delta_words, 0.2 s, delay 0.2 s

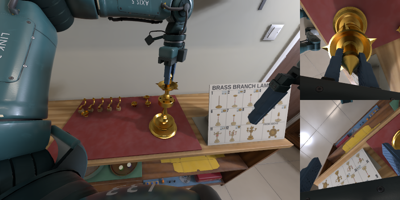R 260 144 110, 0 100 0, -90 0 44, 110. L 75 176 368, 0 100 0, 56 0 83, 26. Base. Head 26 37. Camera 487, 0 60 80, 100 0 0

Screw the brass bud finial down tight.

R right 0 L left 2 near 1 cw 53 tipleft 1 close 26 B500500500
